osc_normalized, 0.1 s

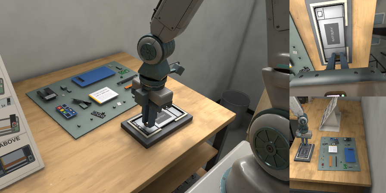R 389 -1 44, 0 0 -100, -100 1 0, 13. Camera 33 378 479, 59 -58 -56, -67 -74 7

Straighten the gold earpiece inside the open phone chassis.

[-0.003, 0.035, -0.008, -0.014, 0.002, 0.021, 0.81]
